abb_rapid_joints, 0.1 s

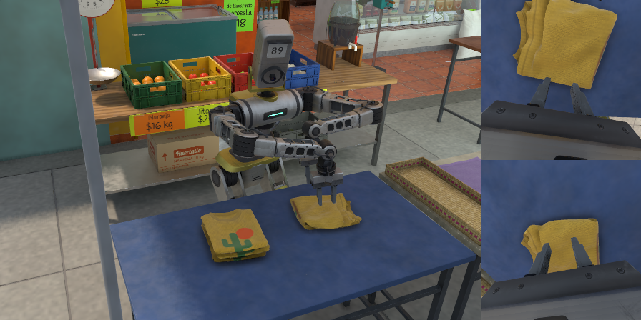R joints 98 18 -101 88 95 -76 -87, 477 -20 116, 9 7 -99, -39 -92 -10, 40. L joints 94 23 -94 124 -99 89 77, 339 41 115, 20 2 -98, -40 -91 -10, 40. Torso joints 349. Base. Camera 1537 -1096 1091, -73 48 -48, 54 84 2
T_ROB_R: MoveAbsJ [98.5,17.7,-101.1,87.9,94.9,-76.2,-87.2], vmax, fine, tool0;
T_ROB_R: g_MoveTo 40.4;
T_ROB_L: MoveAbsJ [94.3,23.4,-94.5,124.2,-99.4,88.9,77.1], vmax, fine, tool0;
T_ROB_L: g_MoveTo 40.3;
Set_torso [348.8];
Set_base [0.0,0.0,0.0];

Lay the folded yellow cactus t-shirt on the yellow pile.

T_ROB_R: MoveAbsJ [97.7,25.5,-101.3,95.4,93.6,-74.0,-86.3], vmax, fine, tool0;
T_ROB_L: MoveAbsJ [94.6,15.8,-95.7,121.3,-97.3,89.8,80.9], vmax, fine, tool0;
Set_torso [344.6];
